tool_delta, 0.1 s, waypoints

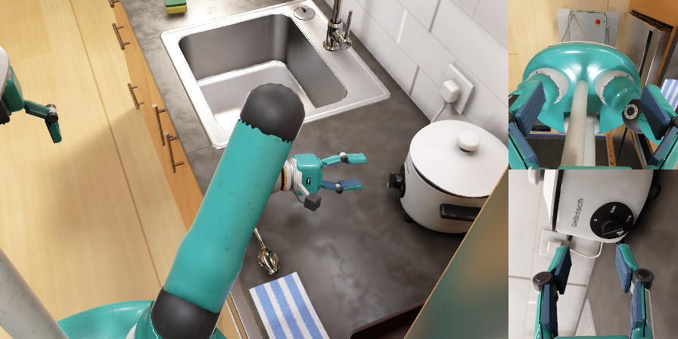R 208 814 658, 98 11 15, -5 94 -34, 48. L -347 562 501, 0 100 0, 93 0 38, 96. Camera 906, 0 77 63, 100 0 0

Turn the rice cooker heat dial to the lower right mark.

R501494494501499500500 L500500500
